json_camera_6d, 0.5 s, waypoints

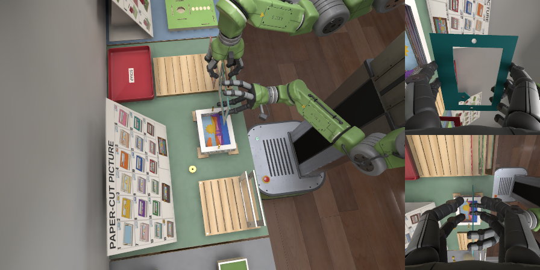R 65 -212 838, -5 34 94, 99 -11 9, 30, tips 19 -23 146, 18 23 146, -18 23 146, -18 -23 146. L 71 -121 871, -99 10 -9, 5 -36 -93, 125, tips 18 72 147, 18 -69 147, -18 -69 146, -18 70 146. Base. Camera 941, 5 -34 -94
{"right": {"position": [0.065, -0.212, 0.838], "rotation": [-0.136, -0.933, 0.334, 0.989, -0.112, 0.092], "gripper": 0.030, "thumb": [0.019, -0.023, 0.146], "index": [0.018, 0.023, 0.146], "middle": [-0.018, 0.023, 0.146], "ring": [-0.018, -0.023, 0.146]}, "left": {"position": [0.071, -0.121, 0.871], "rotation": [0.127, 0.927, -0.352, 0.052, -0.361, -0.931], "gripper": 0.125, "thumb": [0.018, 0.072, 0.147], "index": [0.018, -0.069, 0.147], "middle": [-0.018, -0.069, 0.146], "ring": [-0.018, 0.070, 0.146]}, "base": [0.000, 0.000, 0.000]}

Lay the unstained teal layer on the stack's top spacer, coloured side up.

{"right": {"position": [0.059, -0.272, 0.865], "rotation": [-0.137, -0.933, 0.333, 0.989, -0.112, 0.093], "gripper": 0.016, "thumb": [0.019, -0.018, 0.145], "index": [0.018, 0.017, 0.145], "middle": [-0.018, 0.016, 0.145], "ring": [-0.018, -0.016, 0.145]}, "left": {"position": [0.071, -0.105, 0.869], "rotation": [0.133, 0.926, -0.353, -0.151, -0.333, -0.931], "gripper": 0.110, "thumb": [0.018, 0.055, 0.151], "index": [0.018, -0.040, 0.151], "middle": [-0.018, -0.039, 0.150], "ring": [-0.018, 0.036, 0.150]}, "base": [0.000, 0.000, 0.000]}
